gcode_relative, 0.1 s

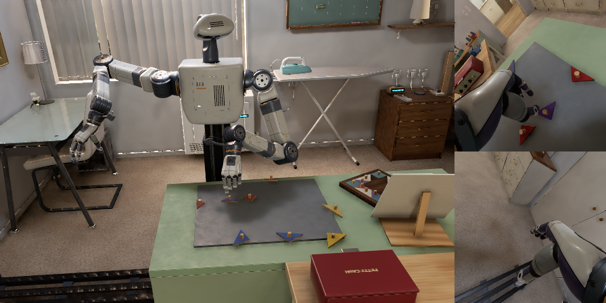R 320 -519 1021, 0 0 -100, 77 -64 0, 96, tips 15 -12 123, 21 106 124, 4 106 125, -13 107 122, -28 104 102. L 454 77 923, 0 0 -100, -99 11 0, 12, tips 15 -28 125, 15 -66 126, 6 -43 74, -10 -40 66, -21 -39 60. Base. Camera 1745 164 1684, -91 -6 -42, -4 100 -4

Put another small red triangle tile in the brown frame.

T2 G91 G1 X1.9 Y-22.9 Z-0.3 A0.0 B0.0 C0.4 S12.2
